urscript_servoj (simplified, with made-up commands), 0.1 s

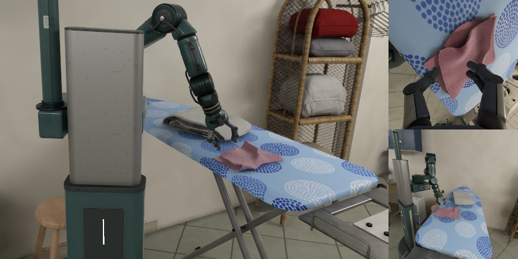R joints 0 115 43 113 78 19 -114, 101 -375 961, 15 -43 -89, 23 -86 45, 46, tips 0 -31 122, 10 30 123, -10 30 123. Torso joints 789. Camera -1167 -163 1385, 95 -8 -29, -6 -100 6
servoj([0.0078, 2.0084, 0.7422, 1.9803, 1.3530, 0.3312, -1.9955])
rq_move(143)
set_thumb([0.000, -0.031, 0.122])
set_index([0.010, 0.030, 0.123])
set_middle([-0.010, 0.030, 0.123])
set_torso([0.789])

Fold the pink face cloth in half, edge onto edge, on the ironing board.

servoj([0.0783, 1.8404, 0.6853, 2.0584, 1.4143, 0.1680, -1.7510])
rq_move(142)
set_index([0.010, 0.031, 0.123])
